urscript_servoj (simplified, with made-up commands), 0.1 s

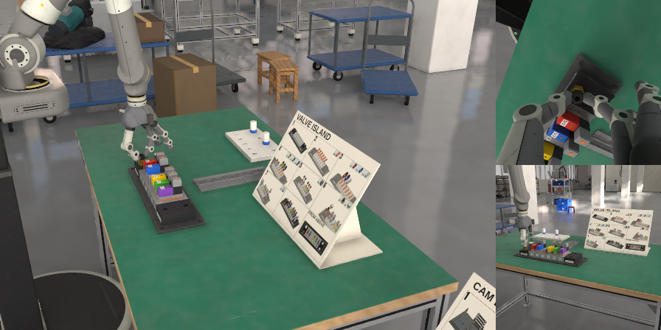R joints 20 31 -4 141 14 9 -65, 360 -128 81, 0 0 -100, 91 41 0, 16, tips 0 -23 175, 30 105 171, 0 17 177, -30 104 172. Torso joints 866. Base. Camera -108 -1741 809, 43 80 -42, 88 -47 0
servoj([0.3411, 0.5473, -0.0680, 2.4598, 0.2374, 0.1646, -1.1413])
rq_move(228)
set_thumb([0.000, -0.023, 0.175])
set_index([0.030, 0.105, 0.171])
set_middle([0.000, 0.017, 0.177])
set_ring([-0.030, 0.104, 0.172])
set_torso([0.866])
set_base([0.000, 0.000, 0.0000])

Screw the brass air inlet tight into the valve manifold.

servoj([0.3062, 0.5462, -0.1042, 2.4608, 0.3580, 0.1724, -0.9814])
rq_move(252)
set_thumb([0.000, -0.020, 0.174])
set_index([0.030, 0.106, 0.170])
set_middle([0.000, 0.012, 0.175])
set_ring([-0.030, 0.105, 0.171])
set_base([0.000, 0.000, -0.0002])
